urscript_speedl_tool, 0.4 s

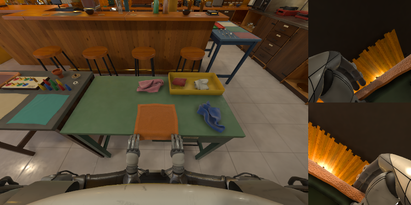R 118 622 238, 0 7 100, 0 -100 7, 29, tips 15 27 134, 25 72 136, 7 72 135, -11 71 131. L -105 623 239, 1 8 100, -1 100 -8, 28, tips 15 -27 134, 25 -71 136, 7 -71 135, -11 -70 131. Base. Head 0 50. Camera 1415, 0 77 64, 100 0 0

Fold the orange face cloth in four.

speedl(in_tool([0.002, 0.011, -0.001, 0.04, 0.00, 0.00]), a=5) # right
rq_move(223) # right
set_thumb([0.002, 0.016, 0.001]) # right
set_index([0.000, -0.019, 0.000]) # right
set_middle([0.000, -0.016, 0.000]) # right
set_ring([0.000, -0.016, 0.000]) # right
speedl(in_tool([0.000, -0.013, -0.003, -0.03, 0.00, 0.00]), a=5) # left
rq_move(223) # left
set_thumb([0.002, -0.013, 0.003]) # left
set_index([0.000, 0.016, 0.000]) # left
set_middle([0.000, 0.016, 0.000]) # left
set_ring([0.000, 0.016, 0.000]) # left
set_base([0.000, 0.000, 0.000])
set_head([0.00, 0.00])
